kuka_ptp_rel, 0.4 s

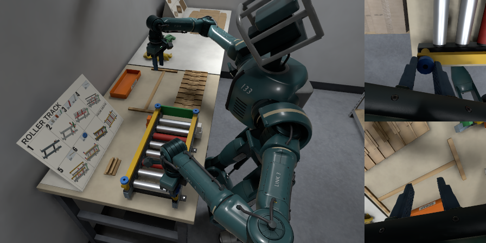R joints 99 63 -82 98 -84 105 -117, 453 -344 230, 0 0 -100, 47 88 0, 42. L joints 102 71 -103 126 92 -86 28, 360 283 127, 0 0 -100, -45 -89 0, 28. Torso joints 380. Base. Camera 338 681 843, 0 -71 -70, -100 0 0

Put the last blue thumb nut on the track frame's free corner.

R: PTP_REL {A1 0.18, A2 -0.14, A3 0.07, A4 -0.20, A5 0.09, A6 0.24, A7 -0.02}
L: PTP_REL {A1 1.25, A2 -0.15, A3 -1.66, A4 -0.12, A5 0.11, A6 0.64, A7 -0.10}
L: GRIP(17.0)
SET_torso({t1 -1.9})
